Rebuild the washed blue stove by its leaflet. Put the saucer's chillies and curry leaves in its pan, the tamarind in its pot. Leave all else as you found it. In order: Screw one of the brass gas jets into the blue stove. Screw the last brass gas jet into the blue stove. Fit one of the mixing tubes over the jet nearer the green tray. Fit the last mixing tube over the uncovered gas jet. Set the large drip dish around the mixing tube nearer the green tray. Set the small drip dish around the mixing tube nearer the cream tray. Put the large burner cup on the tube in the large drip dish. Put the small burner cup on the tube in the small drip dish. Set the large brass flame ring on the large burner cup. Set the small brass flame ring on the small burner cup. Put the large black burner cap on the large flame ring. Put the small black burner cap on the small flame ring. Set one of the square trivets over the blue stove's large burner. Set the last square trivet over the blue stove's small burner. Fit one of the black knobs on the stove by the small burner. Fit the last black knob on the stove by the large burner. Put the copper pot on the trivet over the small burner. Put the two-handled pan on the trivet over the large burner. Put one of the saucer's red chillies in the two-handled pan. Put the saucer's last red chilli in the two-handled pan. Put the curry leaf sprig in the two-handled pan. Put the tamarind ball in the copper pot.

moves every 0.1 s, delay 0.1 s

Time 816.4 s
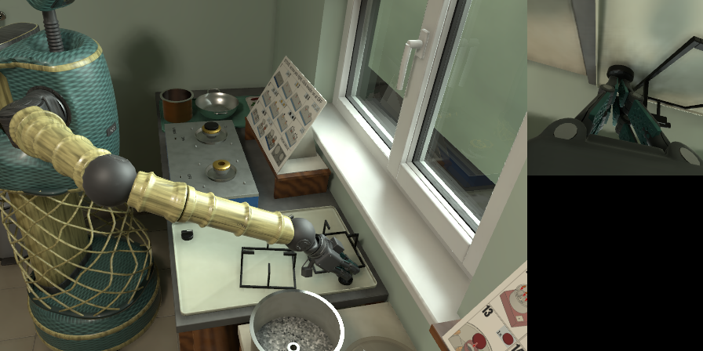C535 R573740482570570515479500598004e425651459

R490500499
R492500500
R495497501
R498493501
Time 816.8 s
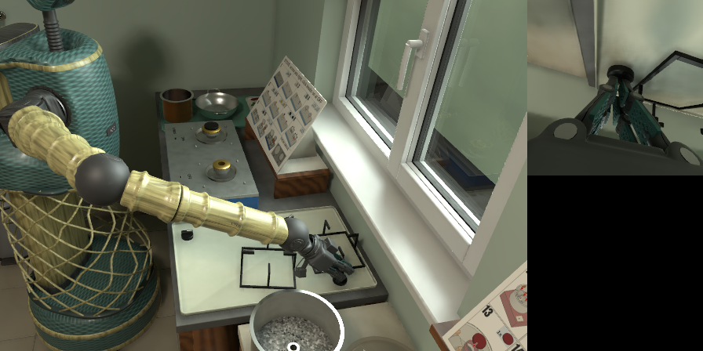C535 R569740481569570515479500598005e422649456

R500493500
hold
hold
hold
hold
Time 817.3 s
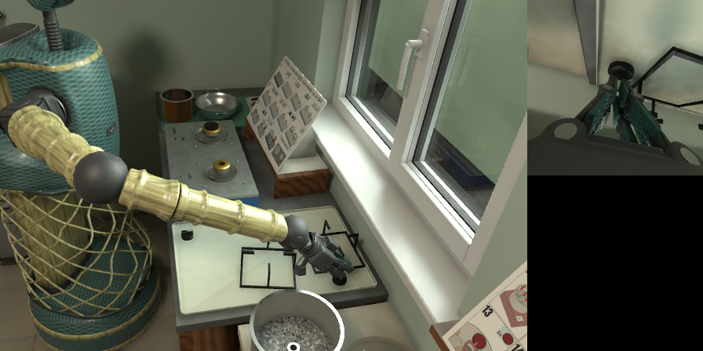C535 R569738481569571515479500598005e421648456

hold
R500499500
hold
R500500500
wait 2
R495494500
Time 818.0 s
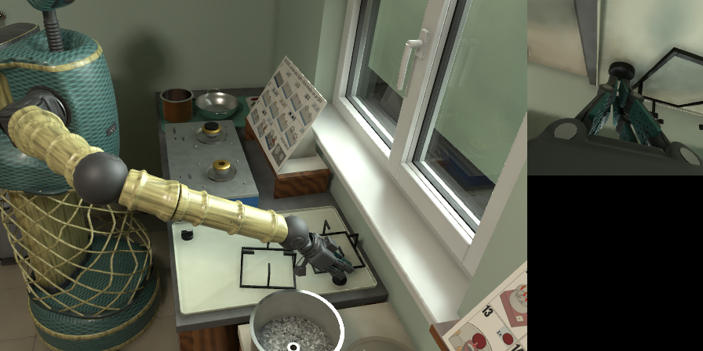C535 R569738481569570515479500598005e421648456

R490488498501502502500
R486480497506508507500
R486478499511514513540
R491480499513519516540e502481508
